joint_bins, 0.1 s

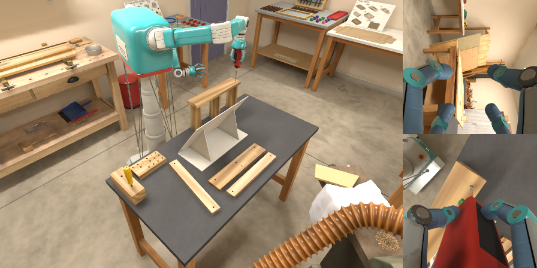R joints 89 76 -86 98 -76 82 -54, 466 -358 377, -1 1 -100, 4 -100 -1, 35, tips 0 -23 122, 25 0 122, 0 25 123, -24 0 122. L joints 56 14 -128 67 141 84 -166, 506 96 99, 96 -29 2, 19 67 71, 56, tips 0 34 123, 34 0 123, 0 -35 123, -35 0 123. Torso joints 594. Base. Camera -472 -1521 1033, 39 66 -65, 86 -50 1

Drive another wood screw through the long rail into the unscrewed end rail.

128 128 128 129 128 127 129 40 128 128 128 128 128 128 128 128 128 128 128 128 128 128 128 128 128 128 128 112 128 128 128 128 128 128 128 128 128 128 128 128 128 128 128 128
